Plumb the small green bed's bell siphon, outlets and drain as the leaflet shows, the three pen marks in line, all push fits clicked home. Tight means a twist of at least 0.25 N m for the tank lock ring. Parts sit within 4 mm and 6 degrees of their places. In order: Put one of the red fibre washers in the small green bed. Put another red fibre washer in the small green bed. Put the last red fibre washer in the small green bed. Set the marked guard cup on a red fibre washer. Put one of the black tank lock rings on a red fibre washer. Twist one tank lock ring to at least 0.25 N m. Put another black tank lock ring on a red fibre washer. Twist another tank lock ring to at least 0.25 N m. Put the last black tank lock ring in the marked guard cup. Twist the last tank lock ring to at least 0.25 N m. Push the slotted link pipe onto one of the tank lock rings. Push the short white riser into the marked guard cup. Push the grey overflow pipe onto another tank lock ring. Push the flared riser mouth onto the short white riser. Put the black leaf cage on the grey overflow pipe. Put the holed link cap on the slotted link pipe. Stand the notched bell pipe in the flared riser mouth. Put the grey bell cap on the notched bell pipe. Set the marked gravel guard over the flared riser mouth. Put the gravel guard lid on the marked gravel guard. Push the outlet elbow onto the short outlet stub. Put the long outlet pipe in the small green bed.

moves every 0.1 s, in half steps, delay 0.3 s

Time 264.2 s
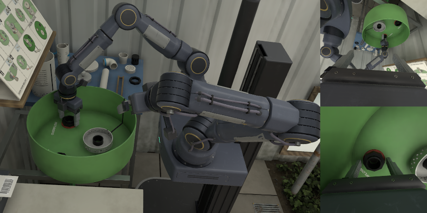C539 R438740510500600500597500477070e488631545 L507644429474573563408500461110e600616396

R502500501500392500500
R502500501500394500500
R501498502500396500500
R501498502500396500500
R502498501498400499500
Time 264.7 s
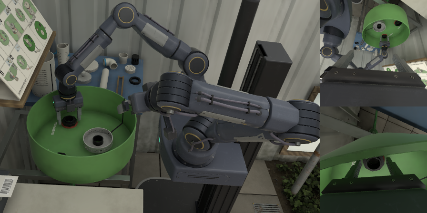C539 R438740510500600500579500561070e486635552 L507644429474573563408500461110e600616396

R502500501498436499500
hold
hold
hold
R501498502500500500472
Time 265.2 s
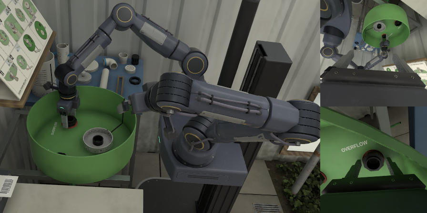C539 R438740510500600500515500599070e485638557 L507644430474573563408500461110e600616396

hold
R502498501
hold
hold
hold
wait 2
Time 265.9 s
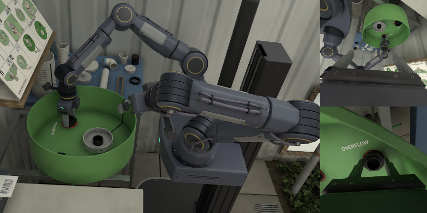C539 R438740510500600500515500599055e485638557 L507644429474573563408500461110e600616396

R501498502500524500500
R501498502500566500500
R501498502500598500500
R501498502502610501500
R501498502502608501500
R501498502500606500500
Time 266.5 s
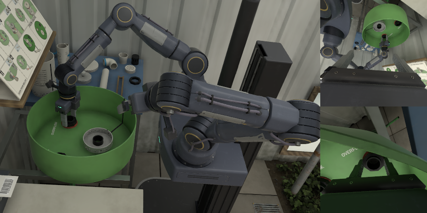C539 R438740510500600500553500584055e485636554 L508644429474573563408500461110e600616396

R501498502500608500500
R501498502502608501500
R501498502502608501500
R501498502500606500500
R501498502500608500500
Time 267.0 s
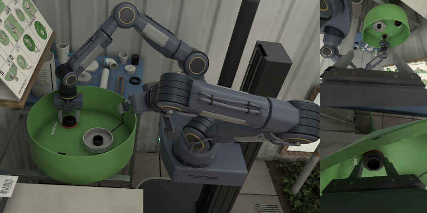C539 R439740510500600500600500500055e487632547 L508644429474573563408500461110e600616396

R501498502500610500500
R499498502500608500500
R499498502500608500500
R499496502500606500500
R499496502500608500500
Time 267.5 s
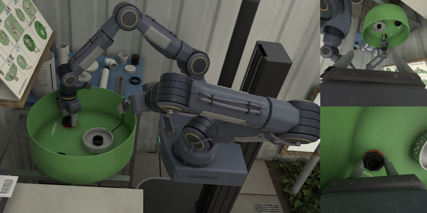C539 R439740510500600500545500411055e490628538 L508644429474573563408500461110e600616396

R499496502500610500500
R499496502500608500500
R499496504500608500500
R499496504500610500500
R501496504500608500500
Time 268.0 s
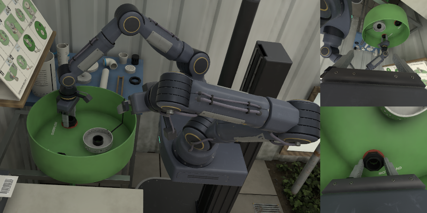C539 R439740510500600500450500413055e493627528 L507644429474573563408500461110e600616396

R501496504500608500500
R501496504500610500500
R501496504500608500500
R501496504500584500500
R501496504500544500500
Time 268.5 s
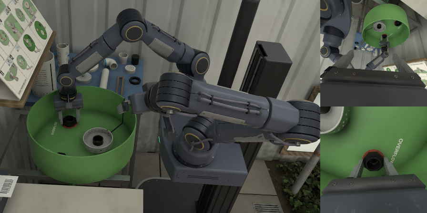C539 R439740510500600500401500485055e495628518 L507644429474573563408500461110e600616396

hold
hold
R501496504500508500515
hold
hold
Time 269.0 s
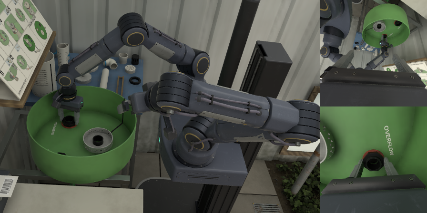C539 R439740510500600500402500521055e496629514 L507644429474573563408500461110e600616396

R501496502
R504494501500502500504
R506472502500498500500
R509442507500492500500
R517416515500482500500
R526402526500472500500
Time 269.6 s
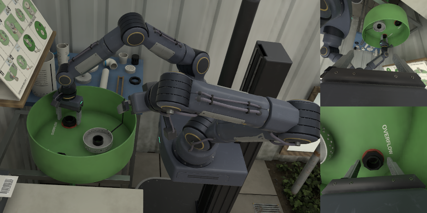C539 R439738511500600500403500523074e498627515 L507644429474573563408500461110e600616396

R537400537500468500500
R546406544500466500500
R554412552500466500500
R561422558500466500500
R565434566501466498500
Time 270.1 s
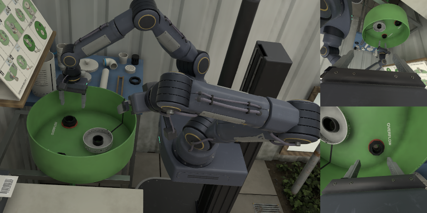C539 R446713518500600500400500499074e510610524 L508644429474573563408500461110e600616396

R568448575501466498500
R570470586501466498500
R569492588500466500500
R565518588502466501500
R560538589502466499500
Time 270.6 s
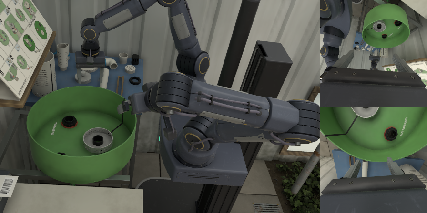C539 R463698536500600500406500467074e528596543 L508644429474573563408500462110e600616396

R553554587501466498500
R546562581500466500500
R548566582500466500500
R548566582500466500500
R548560582502466501500
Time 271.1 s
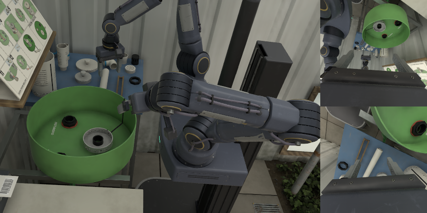C539 R478709559500600500420500439074e533594557 L508644430474573563408500461110e600616396

R549556584502466501500
R553546585500466500500
R558540589500466500500
R561534585500466500500
R561532581502468501500
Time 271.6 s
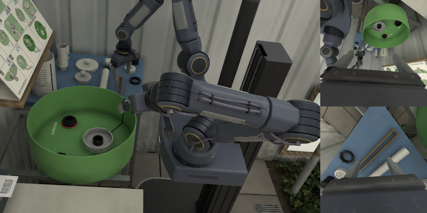C539 R489723579500600500441500419074e529599569 L508644430474573563408500461110e600616396

R543536555502478501500
R526542532500488500500
R509530513
hold
hold
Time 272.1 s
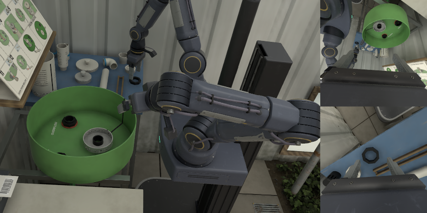C539 R503734598500600500463500407074e529604582 L508644430474573563408500461110e600616396

hold
hold
hold
R500500500500498500500
R501500498
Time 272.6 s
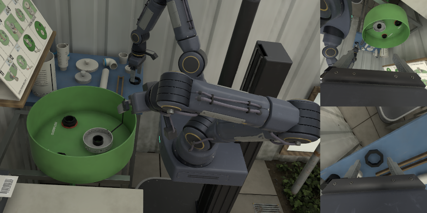C539 R503736599500600500464500407074e528605583 L508644430474573563408500461110e600616396

hold
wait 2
R500512500
R500524500
R500528500
R500524500
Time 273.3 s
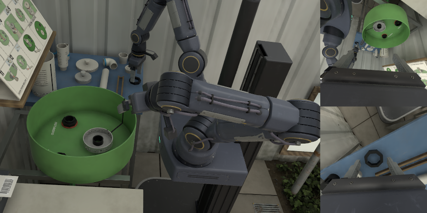C539 R503736599500600500465500406074e527605583 L508644430474573563408500461110e600616396

R500514500
hold
R502500501
hold
R502500501500500500468
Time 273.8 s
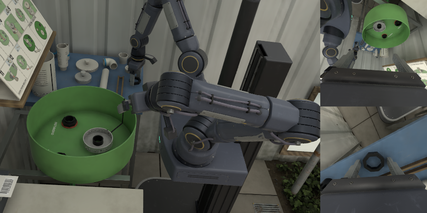C539 R503742599500600500465500406074e522609585 L508644430474573563408500461110e600616396

hold
hold
hold
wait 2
R501494498
R497478489502496501500
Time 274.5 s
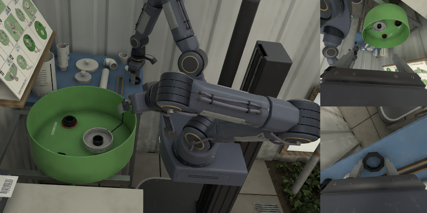C539 R503742599500600500465500406055e522609585 L508644430474573563408500461110e600616396

R494458476502490501500
R491448458501478498500
R486448444501466498500
R483450435500462500500
R483454433498462499500
